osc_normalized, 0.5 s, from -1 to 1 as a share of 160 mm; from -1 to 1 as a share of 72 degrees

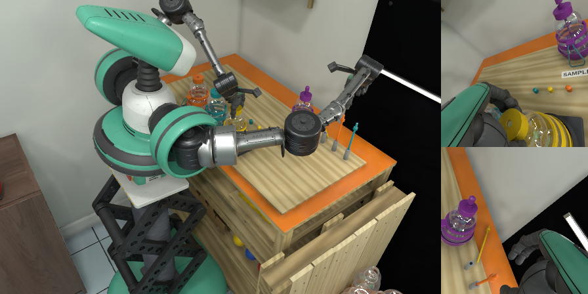R 669 -234 1113, 1 0 -100, 76 65 1, 40, tips 15 20 125, 24 74 126, 6 74 125, -10 40 66, -22 39 59. L 367 14 1039, 4 6 -100, -80 -60 -7, 35, tips 11 -20 123, 24 -69 125, 4 -71 123, -10 -43 56, -22 -42 51. Base. Camera -330 -858 1848, 44 61 -66, 82 -57 2

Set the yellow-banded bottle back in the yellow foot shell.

[0.022, 0.015, -0.188, 0.000, 0.000, 0.000, 0.18, 0.000, 0.000, 0.000, 0.000, 0.000, 0.000, 0.000, 0.000, 0.000, 0.000, 0.000, 0.000, 0.000, 0.000, 0.000, 0.000, -0.003, 0.101, 0.000, 0.000, 0.000, 0.17, -0.061, 0.331, 0.144, 0.020, -0.167, 0.057, -0.002, -0.157, 0.053, 0.000, 0.000, 0.000, 0.000, 0.000, 0.000, 0.000, 0.000, 0.000]
